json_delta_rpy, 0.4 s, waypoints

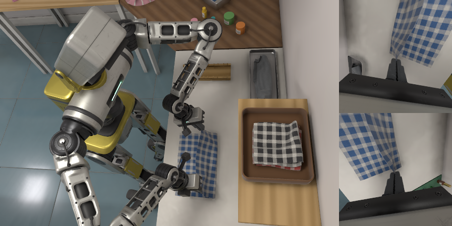R 413 -159 93, 38 11 -92, 89 22 40, 2. L 347 83 93, 39 9 -92, -89 -23 -40, 2. Base. Camera 592 -376 1222, -30 38 -88, 92 34 -17

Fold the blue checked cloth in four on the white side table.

{"right": {"position": {"x": -23.9, "y": -5.8, "z": -20.0}, "rotation": {"roll": 0.2, "pitch": 0.9, "yaw": 0.0}, "grip": 0.00}, "left": {"position": {"x": -25.7, "y": -5.7, "z": -20.3}, "rotation": {"roll": -0.3, "pitch": 0.9, "yaw": 0.0}, "grip": 0.00}}
